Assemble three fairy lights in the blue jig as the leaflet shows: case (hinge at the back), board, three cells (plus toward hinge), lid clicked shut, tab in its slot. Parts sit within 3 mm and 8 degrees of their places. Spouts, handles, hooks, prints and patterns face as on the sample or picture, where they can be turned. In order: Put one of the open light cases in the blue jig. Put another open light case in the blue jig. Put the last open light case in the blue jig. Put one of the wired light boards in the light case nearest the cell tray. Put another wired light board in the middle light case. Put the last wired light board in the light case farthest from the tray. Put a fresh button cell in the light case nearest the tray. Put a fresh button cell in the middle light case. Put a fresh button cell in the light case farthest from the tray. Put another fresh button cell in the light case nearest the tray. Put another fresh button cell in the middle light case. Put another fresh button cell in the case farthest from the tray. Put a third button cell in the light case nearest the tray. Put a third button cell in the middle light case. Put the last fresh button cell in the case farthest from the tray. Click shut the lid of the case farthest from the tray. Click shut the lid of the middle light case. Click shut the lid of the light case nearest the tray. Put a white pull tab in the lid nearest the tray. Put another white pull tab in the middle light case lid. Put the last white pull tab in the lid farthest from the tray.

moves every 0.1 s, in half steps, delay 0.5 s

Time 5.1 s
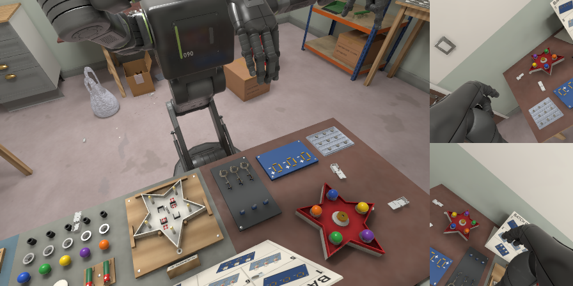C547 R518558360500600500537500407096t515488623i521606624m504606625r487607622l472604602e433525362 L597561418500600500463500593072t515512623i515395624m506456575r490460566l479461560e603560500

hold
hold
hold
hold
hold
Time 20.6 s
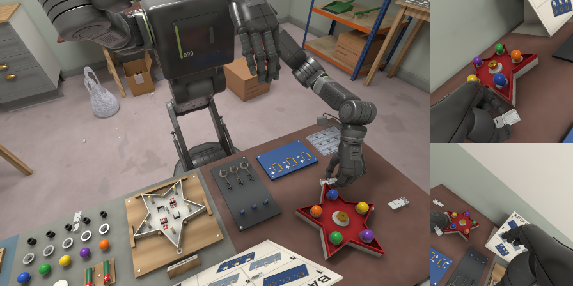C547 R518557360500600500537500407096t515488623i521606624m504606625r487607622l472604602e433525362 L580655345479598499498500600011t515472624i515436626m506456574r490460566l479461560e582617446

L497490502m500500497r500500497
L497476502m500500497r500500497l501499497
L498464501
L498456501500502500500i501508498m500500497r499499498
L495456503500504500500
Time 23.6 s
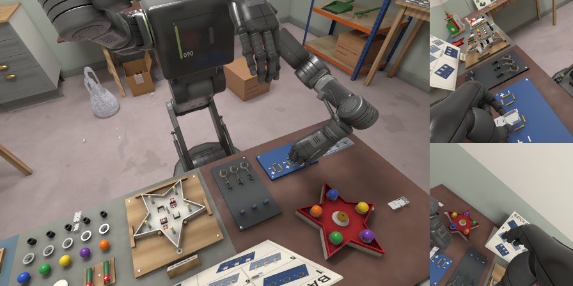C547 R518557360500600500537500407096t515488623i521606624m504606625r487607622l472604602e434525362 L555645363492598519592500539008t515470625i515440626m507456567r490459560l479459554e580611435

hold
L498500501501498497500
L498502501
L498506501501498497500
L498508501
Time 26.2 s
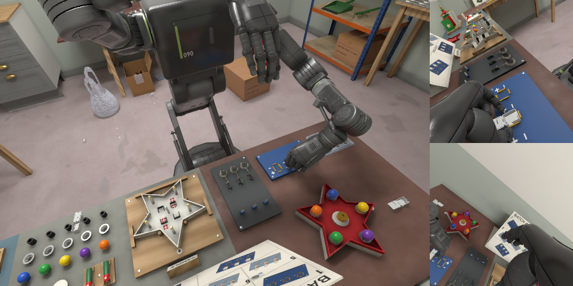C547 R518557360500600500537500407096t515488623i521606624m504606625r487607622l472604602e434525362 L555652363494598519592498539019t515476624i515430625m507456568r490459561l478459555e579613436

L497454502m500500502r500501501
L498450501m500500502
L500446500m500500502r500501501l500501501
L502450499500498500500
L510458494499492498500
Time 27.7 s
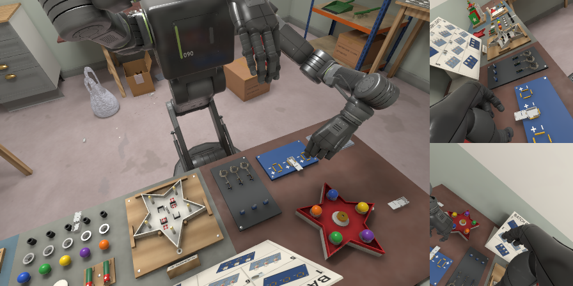C547 R518557360500600500537500407096t515488623i521606624m504606625r487607622l472604602e434525362 L566632357493599512580498560018t515476625i515430626m506456574r490460566l478461560e585606436

L557498471494464490500
L557498471494464490500
L556498469495462489500
L555498470496462490500
L555498470498462489500
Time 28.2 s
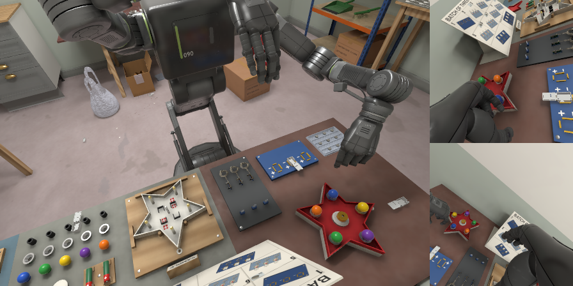C547 R518557360500600500537500407096t515488623i521606624m504606625r487607622l472604602e433525362 L581632349496600504557499582018t515476625i515430626m506456574r490460566l478461560e587605439

L555498470498464489500
L555498468497464488500
L555498468499462487500
L554498469500462488500
L555498470500464488500
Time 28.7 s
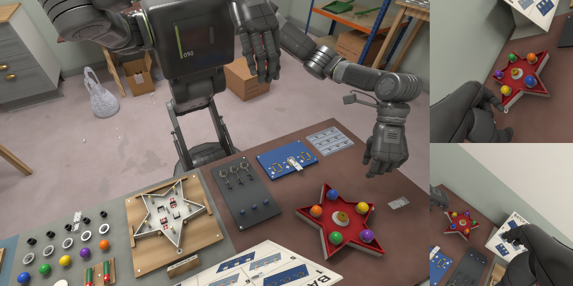C547 R518557360500600500537500407096t515488623i521606624m504606625r487607622l472604602e433525362 L599633340505600500522499597018t515476625i515430626m506456574r490460566l478461560e587602436

L551502472501466490500
L540506477501472490500
L527512483502480492500
L515520490501488494500
L505526497
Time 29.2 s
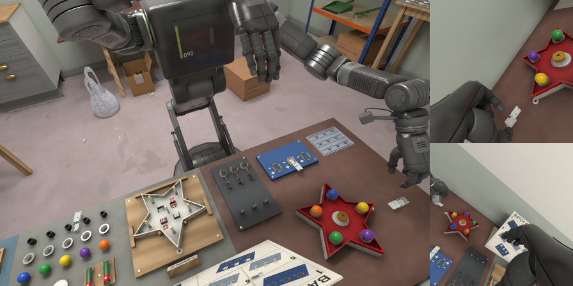C547 R518557360500600500537500407096t515488623i521606624m504606625r487607622l472604602e433525362 L615633332514599502488499599018t515476625i515430626m506456574r490460566l478461560e584597428

L500528500
L499528503
L497526502
L494522502
L496516500
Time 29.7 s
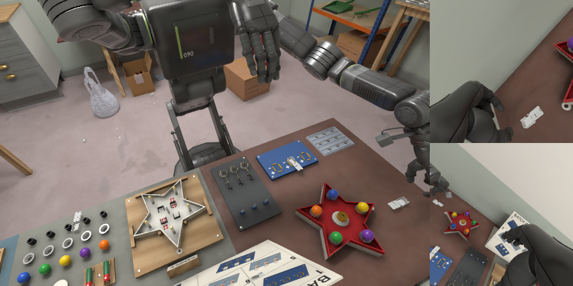C547 R518557360500600500537500407096t515488623i521606624m504606625r487607622l472604602e433525362 L625637326519598507466500594018t515476625i515430626m506456574r490460566l478461560e579591418

L497508502
L498500501
L499498503
hold
hold
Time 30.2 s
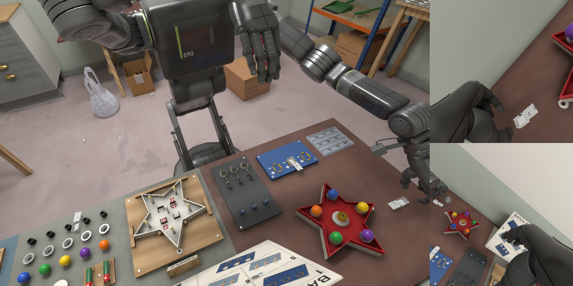C547 R518557360500600500537500407096t515488623i521606624m504606625r487607622l472604602e433525362 L625644326520598507466500594018t515476625i515430626m506456574r490460566l478461560e577592417

L497504502
L497512502
L495522503
L495528503
L495528503
L496520500
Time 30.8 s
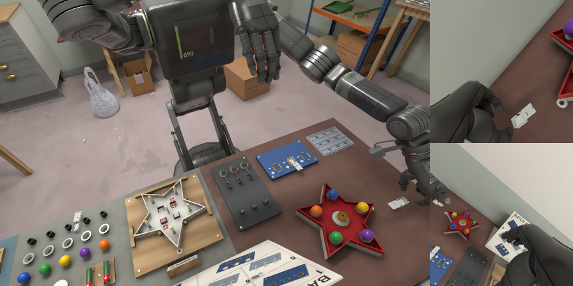C547 R518557360500600500537500407096t515488623i521606624m504606625r487607622l472604602e433525362 L626646326520598507466500594018t515476625i515430626m506456574r490460566l478461560e576593416

L498510501
L498504501
hold
L497498502
hold
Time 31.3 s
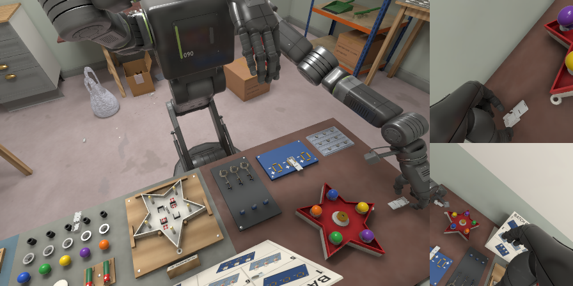C547 R518557360500600500537500407096t515488623i521606624m504606625r487607622l472604602e433525362 L625653326520598507466500594018t515476625i515430626m506456574r490460566l478461560e574594415

hold
hold
hold
L495496503
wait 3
Lt500496500i500504500
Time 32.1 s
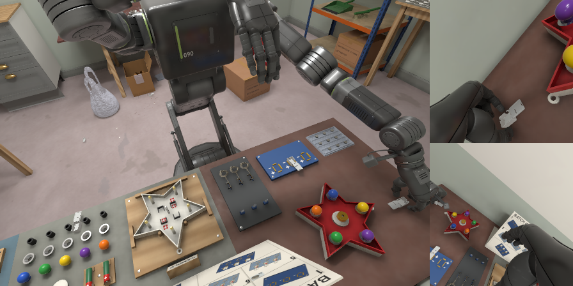C547 R518557360500600500537500407096t515488623i521606624m504606625r487607622l472604602e433525362 L625655326520598507466500594018t515476625i515430626m506456574r490460566l478461560e573593414

Lt500494500i500506500
Lt500494500i500506500
Lt500495500i500506500
Lt500495500i501506500
Lt500497500
Lt500495498i501505498m500500499r500500499l501500499
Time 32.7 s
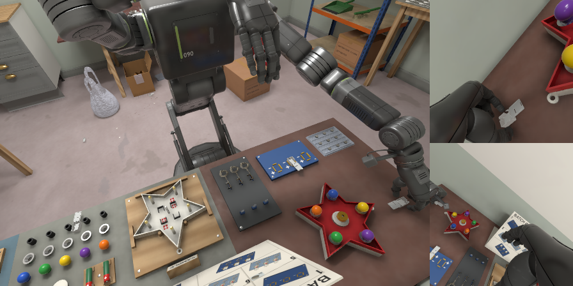C547 R518557360500600500537500407096t515488623i521606624m504606625r487607622l472604602e433525362 L625655326520598507466500594015t515474625i515432626m506456574r490460566l478461560e573593414

Lt501493498i501506498m500500497r500500497l501500497
L498496504t501491498i501508498
L498490504m500500497r500500497
L498484504m500500497r500500497l501500497
L497474502
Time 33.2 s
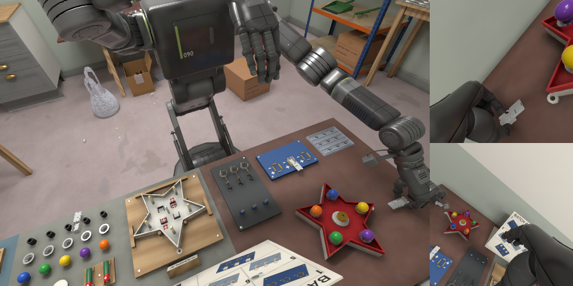C547 R518557360500600500537500407096t515488623i521606624m504606625r487607622l472604602e433525362 L625655326520598507466500594008t515470625i516438626m506456574r490460566l478461560e573593414

L497462502m500500497r500499498l500499498
L497452502
L497448502
L495450503500498500500m500500498r500499498l500499499
L493452507500494500500e517492513
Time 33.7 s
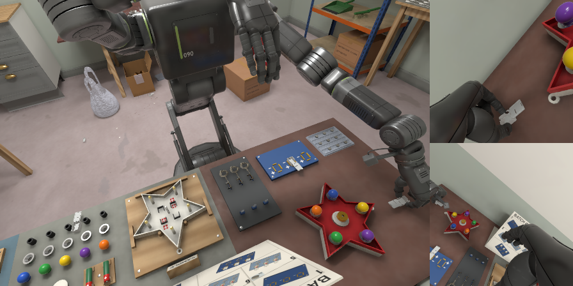C547 R518557360500600500537500407096t515488623i521606624m504606625r487607622l472604602e433525362 L625653326520598507466500594007t515469625i516438626m507456570r490460562l479461556e574594415

L482462513500488500500
L473474522500480500500
L462488529500472500500
L455496533500466500500
L452502537500462500500
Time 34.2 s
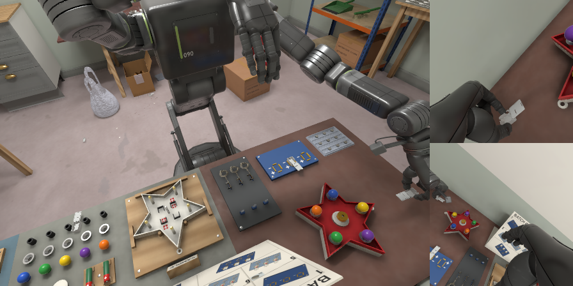C547 R518557360500600500537500407096t515488623i521606624m504606625r487607622l472604602e433525362 L625641327520598507465500594007t515469625i516438626m507456567r490459560l478460554e578593418

L451504538501462502500
L449504539501460502500
L448502538500460500500
L450504536502462499500
L451504538503462501500
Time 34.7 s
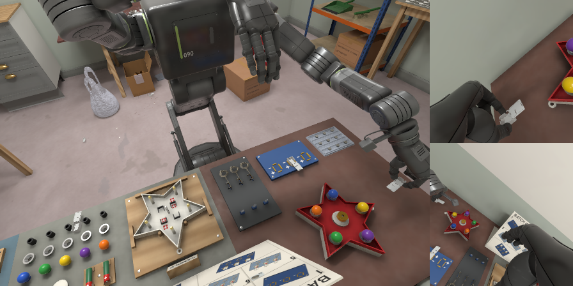C547 R518557360500600500537500407096t515488623i521606624m504606625r487607622l472604602e433525362 L616637333518598511444501583007t515469625i516438626m507456566r490459559l478459553e581599425

L451504538501460502500
L448504538501460502500
L451504538503462501500
L452504537503464501500e480512491
L463502528502472499500
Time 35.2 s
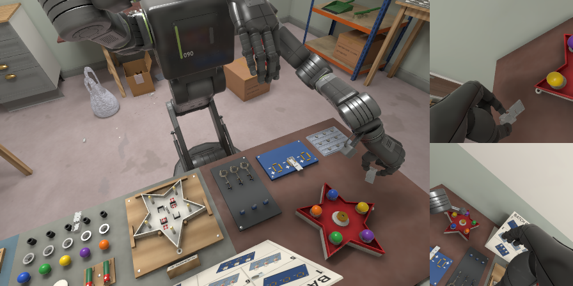C547 R518557360500600500537500407096t515488623i521606624m504606625r487607622l472604602e433525362 L603639344513598516418501558007t515469625i516438626m507456566r490459559l478459553e579606428

L474500519500480500500
L478500514501484502500e507488496
L477498508501488502500e533458493
L478496509500490500500e557420493
L477500524500480500500e558408491
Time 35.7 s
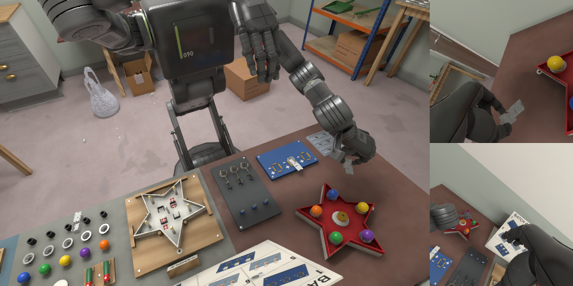C547 R518557360500600500537500407096t515488623i521606624m504606625r487607622l472604602e434525362 L591640354506598520403500526007t515469625i516438626m507456566r490459559l478459553e574611427

L469504536501468502500e544406487
L457506541502462503500e525414480
L452502540501460502500e511422476
L452502540501460502500e502442477
L452504537501462502500e497458481
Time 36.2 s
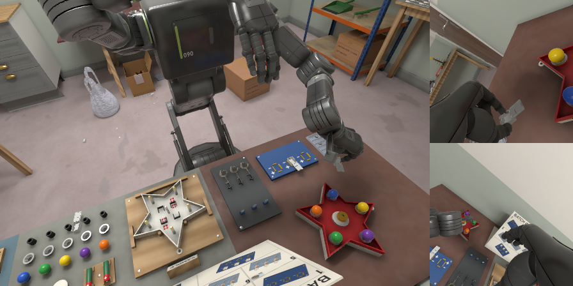C547 R518557360500600500537500407096t515488623i521606624m504606625r487607622l472604602e434525362 L585641357504598520401501513007t515469625i516438626m507456566r490459559l478459553e579604426

L458508531501468502500e495470484
L467512523501476502500e493484488
L477516517501484502500e493494493
L488518510e494498494
L493516504500498500500t502492498e496496493
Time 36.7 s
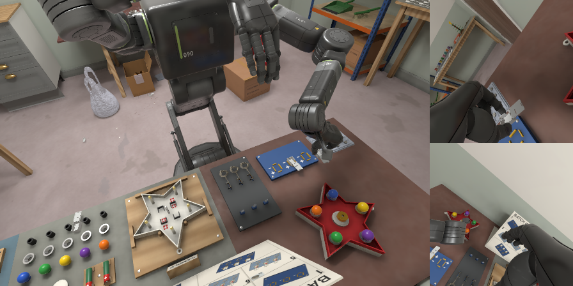C547 R518558360500600500537500407096t515488623i521606624m504606625r487607622l472604602e433525362 L574643367496598520402501478007t515469625i516438626m507456566r490459559l478459553e585583422

L497512499e496494493
Le498494497
L498500501
hold
hold
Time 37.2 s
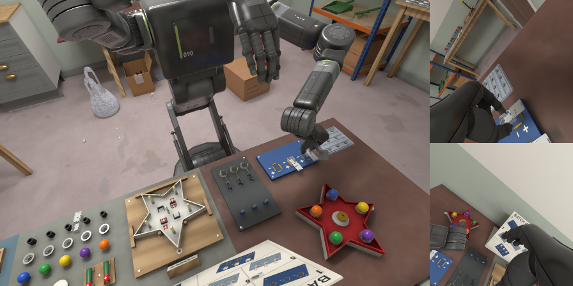C547 R518557360500600500537500407096t515488623i521606624m504606625r487607622l472604602e434525362 L568647372492598520407500463007t515469625i516438626m507456566r490459559l478459553e584579419

hold
hold
hold
L500498500
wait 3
L498500501
L498502501499502503500e501490497
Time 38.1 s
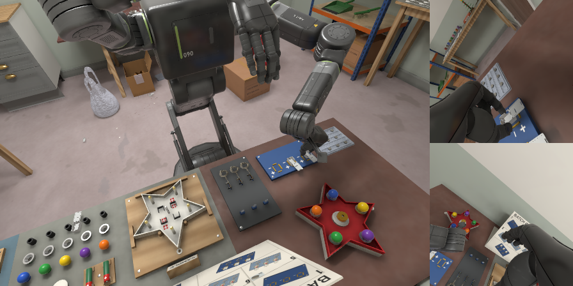C547 R518557360500600500537500407096t515488623i521606624m504606625r487607622l472604602e433525362 L568649372492598520407500463007t516469625i516438626m507456566r490459559l478459553e584578418

L498506501e501486497
L498508501499502503500e499490498
L498508501499502503500e498492497
L498506501e497490495
L498504501e497490495
Le497490495
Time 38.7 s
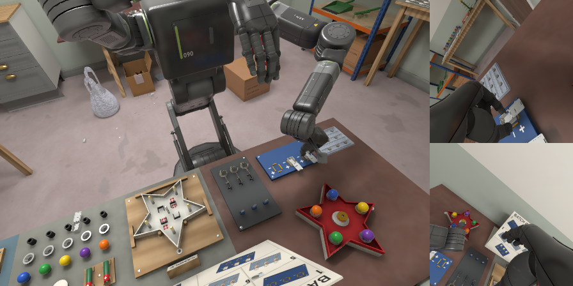C547 R518558360500600500537500407096t515488623i521606624m504606625r487607622l472604602e434525362 L568650372491598520407499464007t516469625i516438626m507456566r490459559l478459553e584578418

hold
hold
hold
Ri499500500m500493500r500499500
Ri497500500m500467494r500480501l501492504
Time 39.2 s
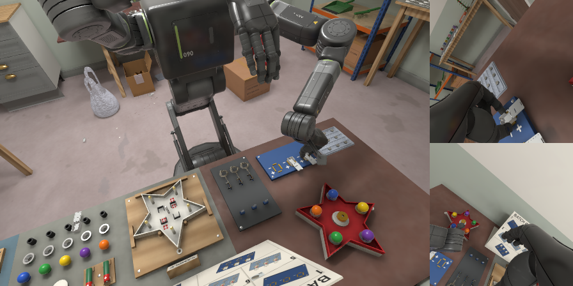C547 R518557360500600500537500407096t515488623i521606624m504606625r487607622l472604602e433525362 L568652372490598520406498465007t516469625i516438626m507456566r490459559l478459553e583575417

Ri495500500m501444473r501448487l503463506
Ri495500500m502448456r502437457l507439486 Lt500492498
Rm501471460r502457447l507445457
Rm501491478r502484459l505472452
Rm501498493r501498486l501496471
Rm501499494r500500498l500500493
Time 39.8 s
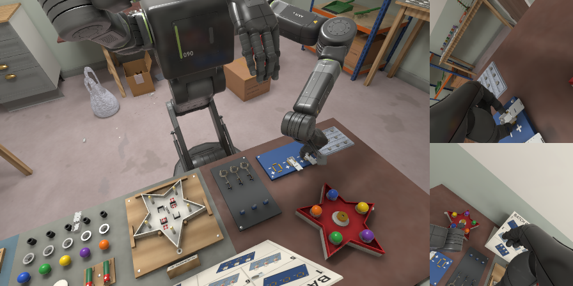C547 R518557360500600500537500407096t515488623i520606624m504596625r487602622l472603603e433525362 L568652372490598520406498465007t516469625i516438626m507456566r490459559l478459553e583574417

Rm500500495r500500498l500500498
Rr500501497
Rr500500498l500501498 Lt500495499i501505499
Rr500500498 Lt500499500i500501500
Rr500500499 Lt500501500i500499500
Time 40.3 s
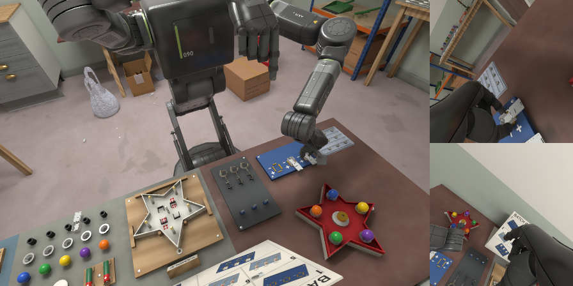C547 R518557360500600500537500407072t515488623i515605624m506543579r490540569l479539562e433525362 L568652372490598520406498465007t516469625i516438626m507456566r490459559l478459553e583574417

Lt500501500i500498500
Lt500502500i500498500
Lt500503500i499497500
Lt500507499i499493499m500500502r500500502l500500502
Lt500505499m500501505l501502503
